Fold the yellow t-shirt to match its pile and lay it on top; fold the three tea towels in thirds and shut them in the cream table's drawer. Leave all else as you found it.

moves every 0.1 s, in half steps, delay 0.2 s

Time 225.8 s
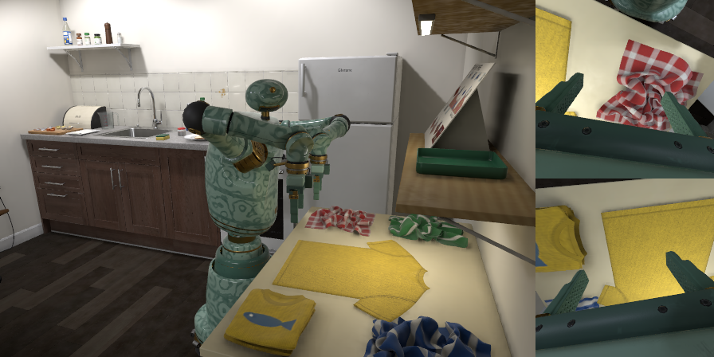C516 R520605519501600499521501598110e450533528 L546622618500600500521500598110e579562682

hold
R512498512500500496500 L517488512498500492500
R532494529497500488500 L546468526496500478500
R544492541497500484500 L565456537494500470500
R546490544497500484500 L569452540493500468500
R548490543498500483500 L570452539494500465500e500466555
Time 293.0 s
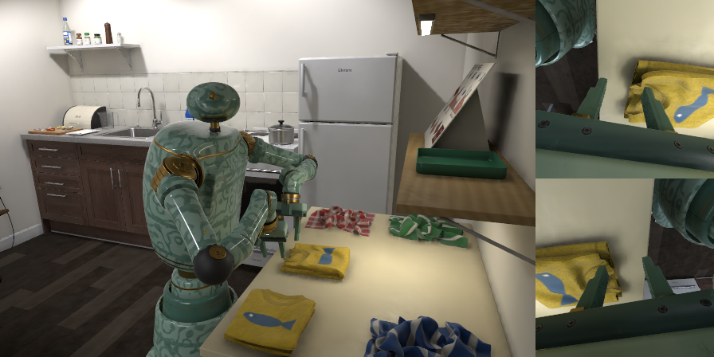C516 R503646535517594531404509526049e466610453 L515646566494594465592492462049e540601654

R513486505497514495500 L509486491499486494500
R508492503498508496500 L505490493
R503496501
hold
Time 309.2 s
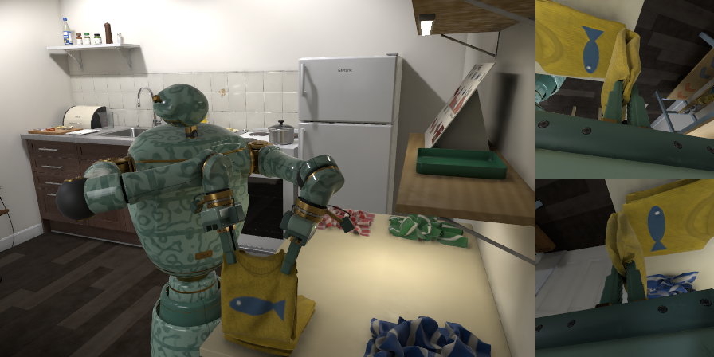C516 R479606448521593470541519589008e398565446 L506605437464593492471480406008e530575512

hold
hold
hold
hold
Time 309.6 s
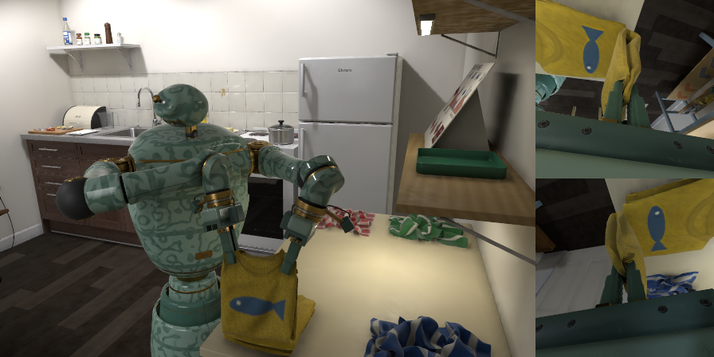C516 R479606448521593470541519589008e398565446 L506605437464593492471480406008e530575512

hold
hold
R503502516 L504502518
R509508531 L509508531
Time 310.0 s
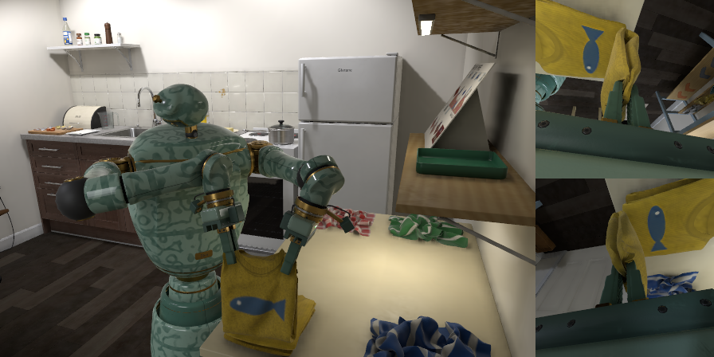C516 R479606448521593470541519589008e398565446 L506605437464593492471480406008e530575512

R512518534496502502500 L512518534498500501500
R510526529 L510526529496500502500
R508534525496502502500 L506534526496500502500
R508536525495502503500 L506536526495500503500
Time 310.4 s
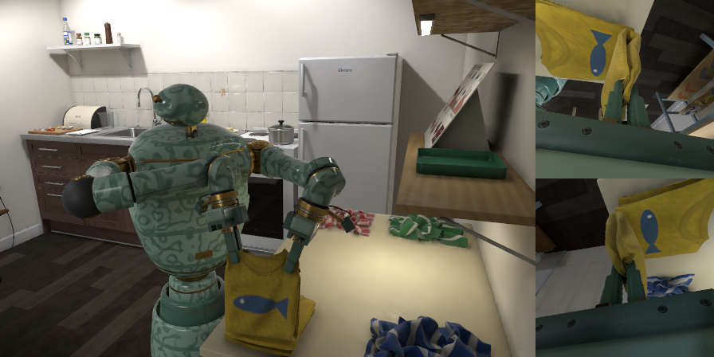C516 R481609454521593469541521589008e402566447 L509609443464593490472479406008e538580517

R507534528493502504500 L510534529492500502500
R508532530492504502500 L510532531492500502500
R510532529492504502500 L510532529493498504500
R510532529490504503500 L510534529493498504500
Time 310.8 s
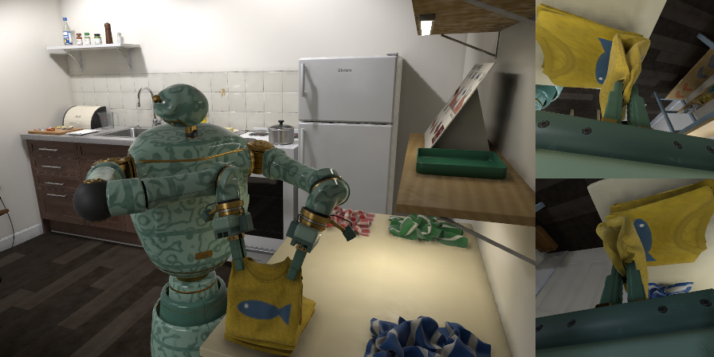C516 R483617459518592464542526587008e407567448 L511617449463592485473474407008e545588525

R510532529491504504500 L510532529491498504500
R508532530489504505500 L508532530488498503500
R509530527488504503500 L508532530487498504500
R509528527488504503500e541508520 L510530529488498503500
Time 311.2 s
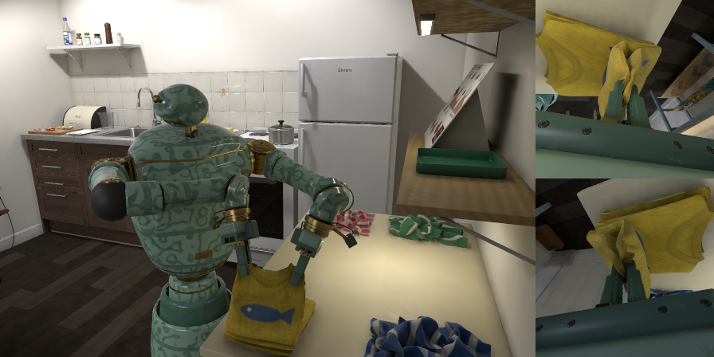C516 R485624465515589458543533584008e415568451 L513624455461589478477468408008e551597534

R509530527488504503500 L509528527488496503500
R508530525488504503500 L508528525488496503500
R507528523487506504500 L508528525488498503500
R507524523487506504500 L509526522487498504500
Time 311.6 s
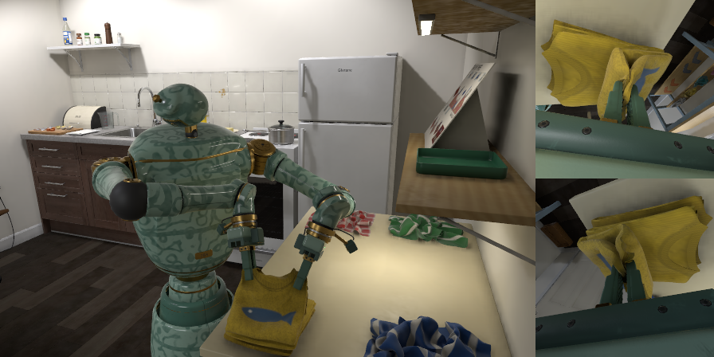C516 R487630470512586451544540580008e422569454 L515630460459587471480460410008e553603542

R507522523489504505500 L506524522487496506500
R506522522489504505500 L506524522489496505500
R504522518488504503500 L505522520488496503500e500532540
R505520515490504503500 L505520515490496503500
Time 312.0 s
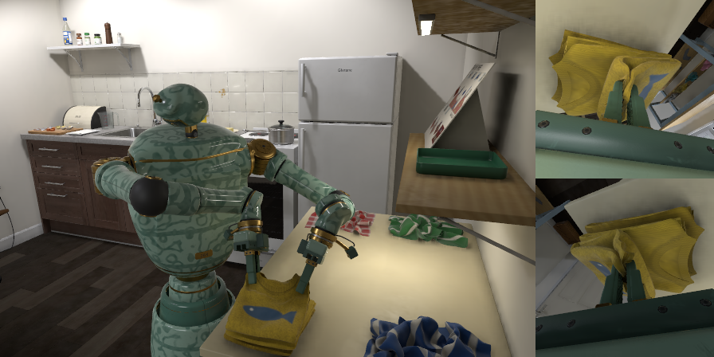C516 R489636475506582443545549574008e433570462 L517636465457582462484451414008e555611554

R504518513493502504500 L504518513492498502500
R503516512495502503500 L503516512492498502500
R501514511494502501500 L503516510493498504500
R502512508494502501500 L502512508495498503500
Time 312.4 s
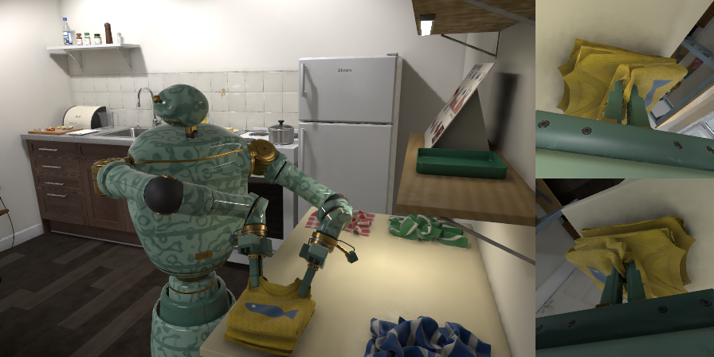C516 R490640478504579438546554571008e438571466 L518640467456579457487447417008e555615560

R500508504
L501502502
R498500501
hold
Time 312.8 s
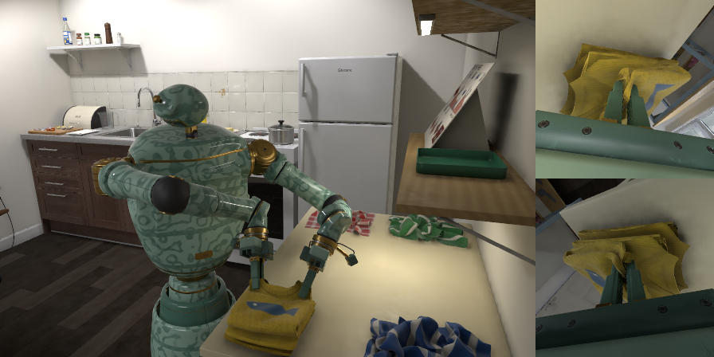C516 R491643479503577436546556569008e441572469 L518642469456577454488444418008e555617564

hold
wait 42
R500500500500500500510 L498500501500500500510
R500500500500500500506 L498500501500500500506
hold
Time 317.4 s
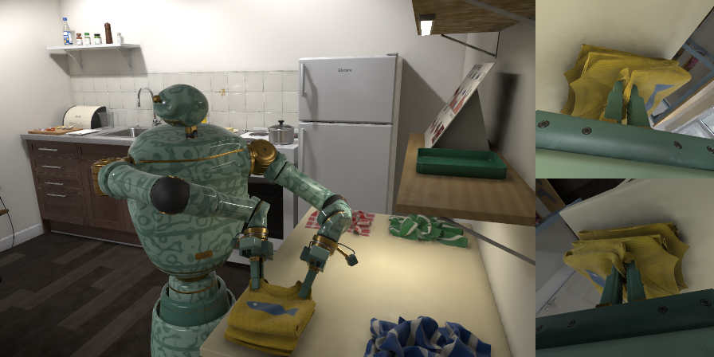C516 R491643479503577436546556569018e441572468 L518642469456577454488444418018e555617564

hold
R499498503500500500513 L500498500500500500513
R500498504506498499500 L502498504505502497500
R502496508513496496500 L502496508513504496500
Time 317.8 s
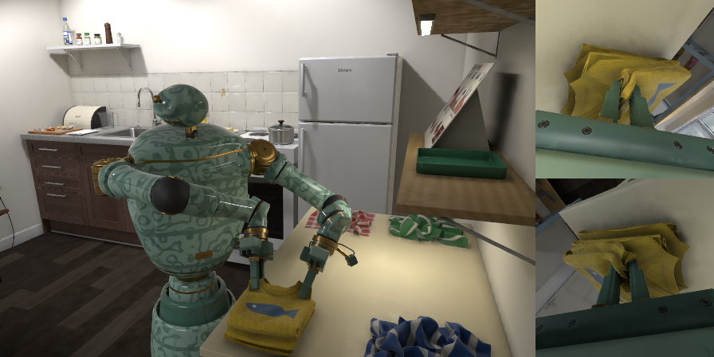C516 R491643479503577436546556569027e441572469 L518642469456577454488444418026e555617564

R503496512517494494500 L503494512517506494500
R504496513517494494500 L504496513517506494500
R506496517515494495500 L506498517517506494500
R505496520515494495500 L505496520515506495500
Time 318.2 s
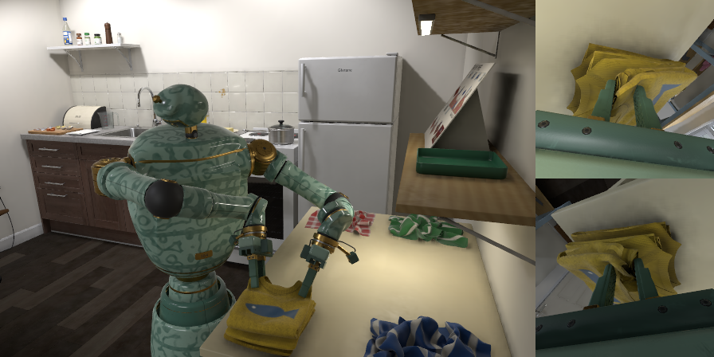C516 R492642481508583445545546576027e437574465 L519642471457583464483454413027e556613560

R506498522514496493500e485520487 L506496522515504495500
R509498522516496492500 L507496523517504494500
R510498529517494494500 L510496529517506494500
R511496532517494494503 L513496536517506494500
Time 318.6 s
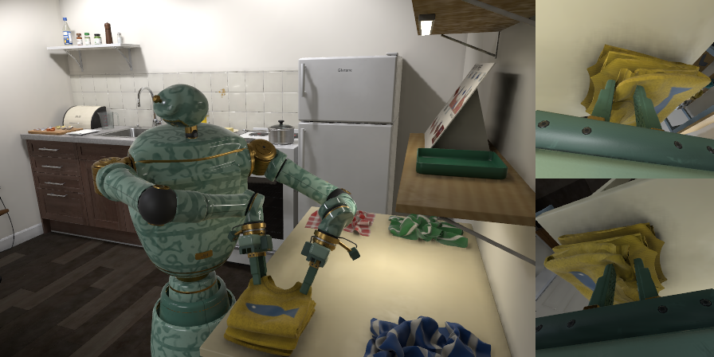C516 R493641485514588455544535583027e434577462 L520641475460588475478465409027e558609558

R513494540515494495500 L516494541517506494500
R513492545515494495504 L517492543515506495506
R510484544513496494500 L518484540513504496500
R505476542511496495504 L520472537512504497503
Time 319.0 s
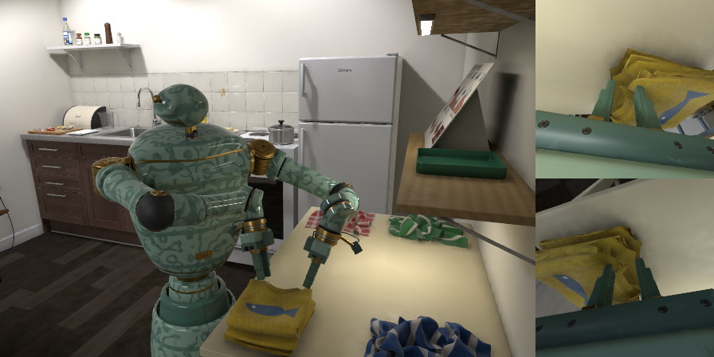C516 R496640493519592466541524588033e434579462 L524640483463592488473477407033e561604559

R504468536510496497500 L519466531512504497500
R506464530510496497500 L519464526510504497503
R508460525509498496500 L519460520510504497500
R507458523507498496506 L518458518507502496503
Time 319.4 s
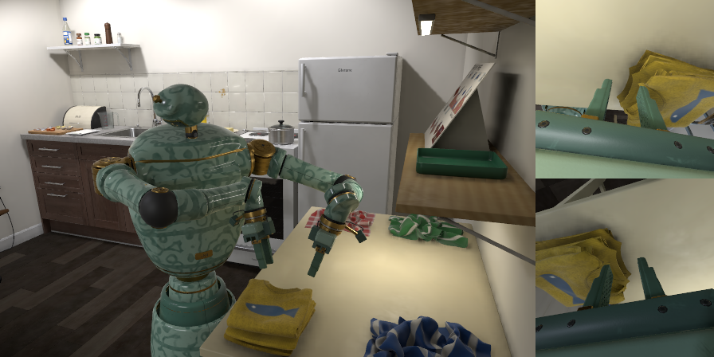C516 R498634501523594474539516591037e435577463 L528634490466594496470485406039e564597561

R508454521507498496500e504484503 L516454514507502496500
R508454516508498498500 L515456513508502498500
R504470509506498499500 L510468506506502499500
hold
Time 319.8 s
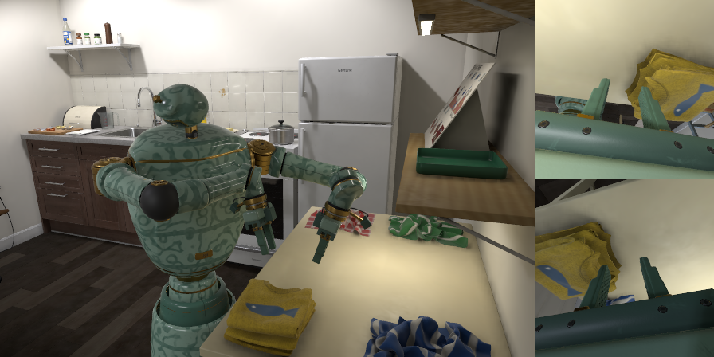C516 R499625505525595480538509592043e436573464 L532625493468595502468491406042e566590561

hold
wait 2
R498498501
B499502503
B498507508
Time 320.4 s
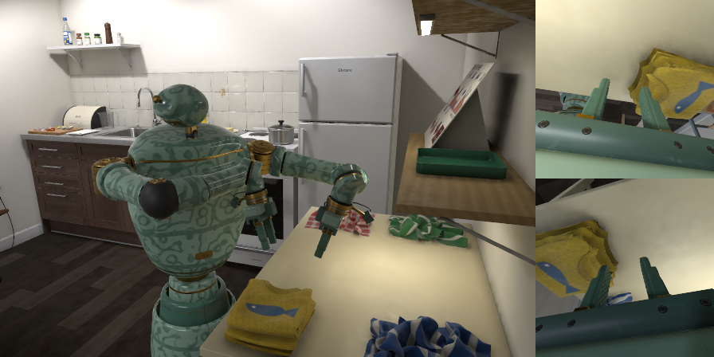C516 R499624506526595481538508592043e436572463 L532623493468595503467492406042e566589560

B495512514
B493518520
B491523526
B490528531
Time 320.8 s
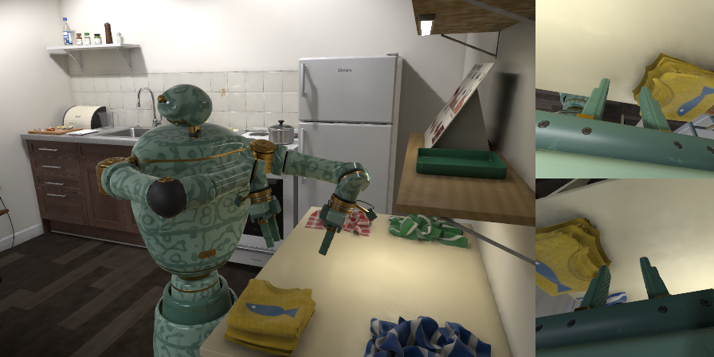C516 R505624512526595482534508594043e443572468 L538623501468595502471492405042e569589569

B488531536
B486536541
B484540546
B482542549
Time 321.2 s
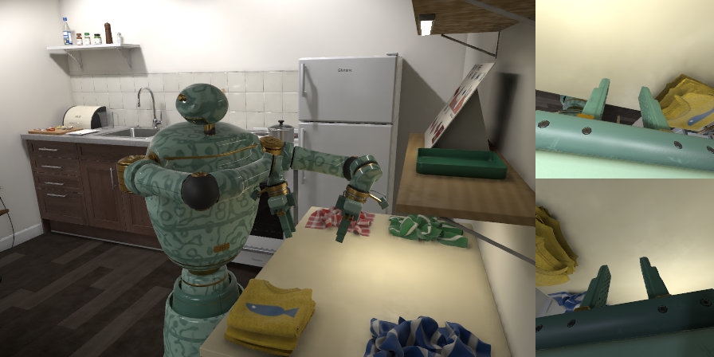C516 R520624531528595485524508597043e463572481 L555623524468595499481492402042e578589595

B481544552
B480547554
L499498503 B480549556
B480550557
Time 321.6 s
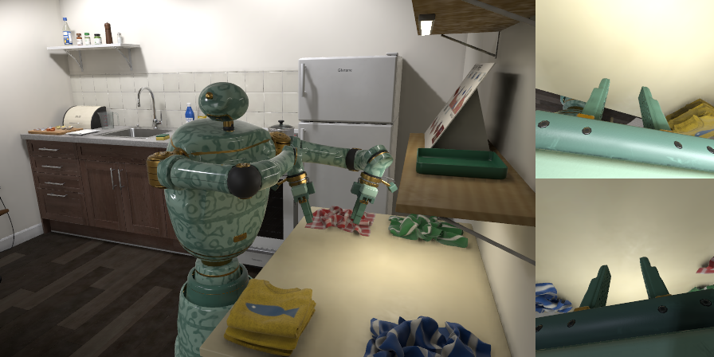C516 R538624562530595489510508599043e489572504 L573623560468595494496492400042e585589634

B480549557
B479549557
B479549557
B481547554
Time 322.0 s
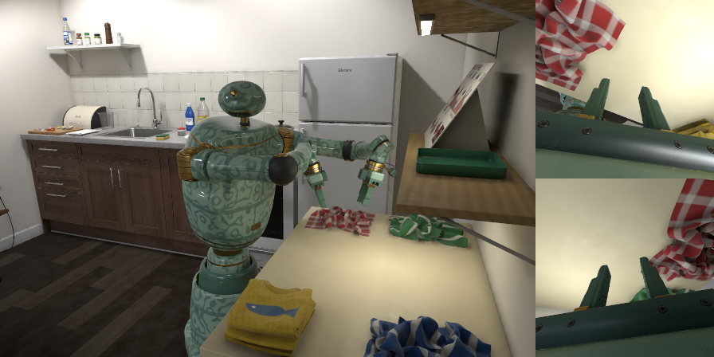C516 R552624600531595495493508599043e514572534 L587623603470595488513492401042e587589679

B482545552
B483542548
B483540546
B485536542
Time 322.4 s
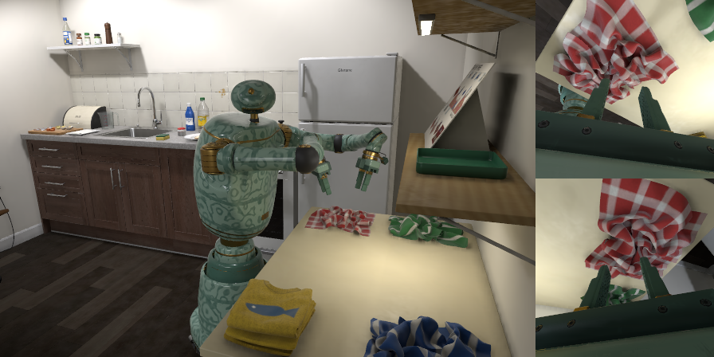C516 R560624635532595499478508597043e532572564 L594623644472595484528492404042e582589719

B487532537
B489528532
B491523526
B494518520
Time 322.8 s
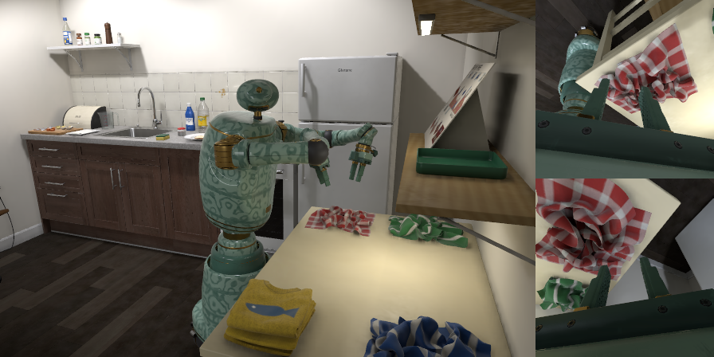C516 R561624662532595503467508594043e542572588 L594623675474595481538492408042e574589747

B496513514
B497507508
hold
hold
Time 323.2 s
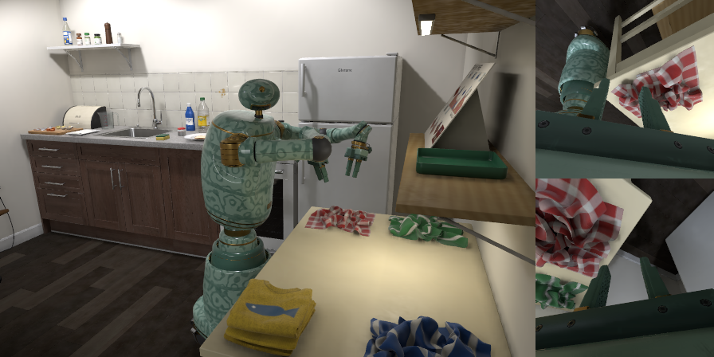C516 R561624673532595504462508592043e545572598 L593623687475595479543492410042e570589758

hold
hold
hold
hold
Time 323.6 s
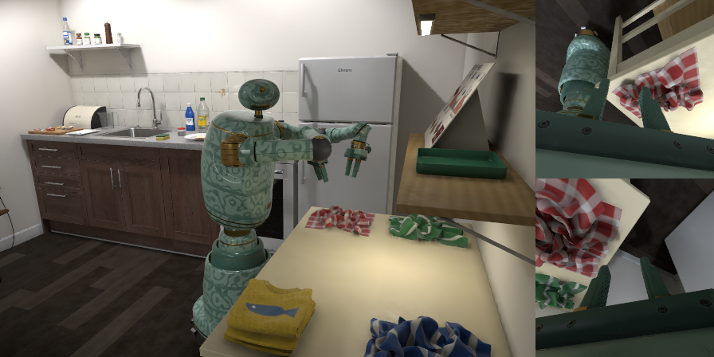C516 R561624673532595504462508592043e545572598 L593623687475595480543492410042e570589758

hold
R506500466499492503500 L512500488504492498500
R512500434499482507497 L523502475505484497497
R519502415500478509500 L529504464507480496500
R519504415500478509500 L527506464509478496500
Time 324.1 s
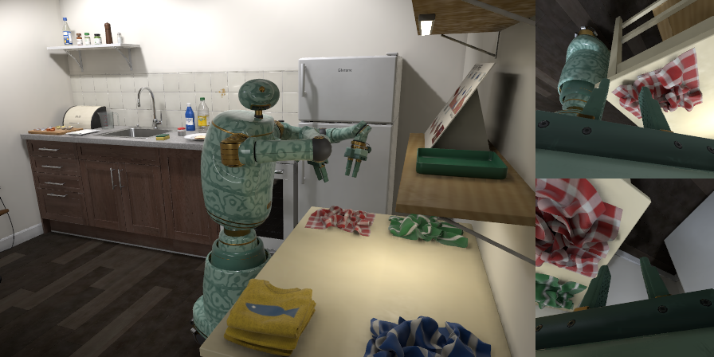C516 R562623669530595505459508591043e544574590 L595623686476595480546493412042e571589756

R520504417499476507500e472536416 L528506466509476496500
R521506416499476507500e469538424 L527508464509476496500
R526508416497476508500e467532434 L524510462509476496500
R528508420498476510500 L522514463509476496500
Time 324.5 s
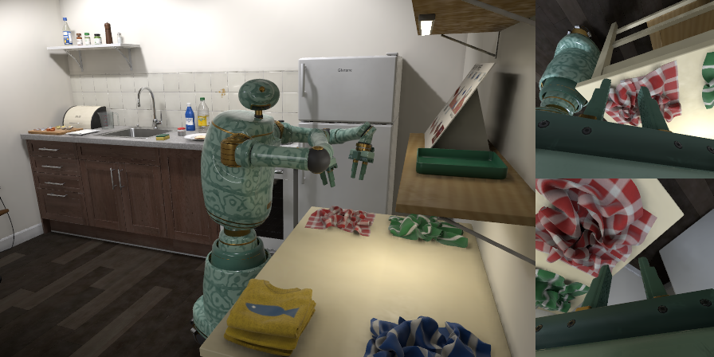C516 R566624651523597510443505582040e538581572 L601625678481597482560497420039e575588747

R529508423500476509500 L520514464508476494500
R530510425499476507500 L518516464508478494500
R534512428496476506500 L518516464508478494500
R533516431493478508500 L515520466508478494500
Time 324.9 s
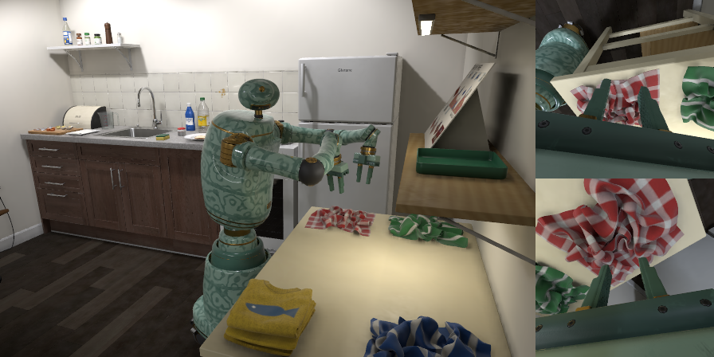C516 R572626633515598513429501571040e531586561 L606628670487598486573500432039e578588739

R535520434492478506500 L513524467508478494500
R534526437491478504500 L511528468508480494500
R534534441491478504500 L509530469508482494500
R534536446490480503500 L507530470508482494500
